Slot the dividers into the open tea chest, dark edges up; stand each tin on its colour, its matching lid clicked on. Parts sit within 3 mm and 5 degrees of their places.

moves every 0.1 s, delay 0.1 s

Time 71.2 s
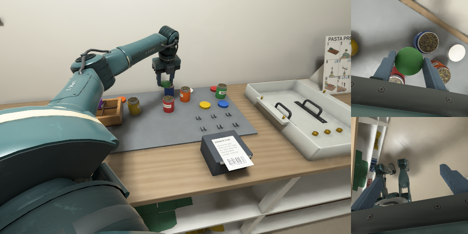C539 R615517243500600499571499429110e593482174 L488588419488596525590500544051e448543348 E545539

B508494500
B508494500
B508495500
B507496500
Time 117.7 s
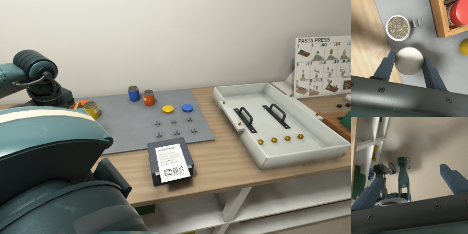C539 R615517243500600499571499429110e593482174 L408588342474596509532500595051e386541271 E545539

B491506500
B491507500
B491507500
B491506500
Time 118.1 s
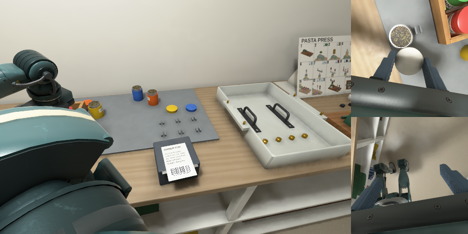C539 R615517243500600499571499429110e593482174 L408588342474596509532500595051e386541272 E545539

B491506500
B491506500
B492506500
B492505500
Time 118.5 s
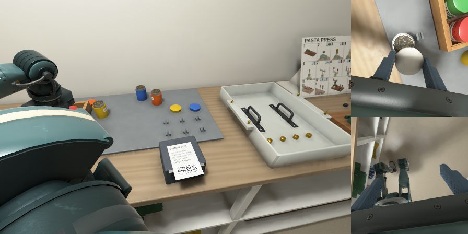C539 R615517243500600499571499429110e593482174 L408588342474596509532500595051e386541272 E545539

B493505500
B493505500
B494505500
B494504500
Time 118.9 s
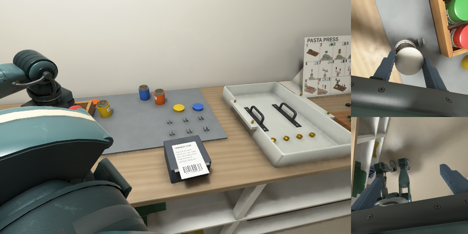C539 R615517243500600499571499429110e593482174 L408588342474596509532500595051e386541271 E545539

B495503500
B495503500
B496503500
B497502500
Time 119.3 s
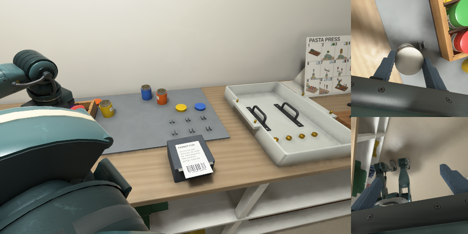C539 R615517243500600499571499429110e593482174 L408588342474596509532500595051e387541272 E545539

B498501500
hold
hold
hold
L501507500500500501500
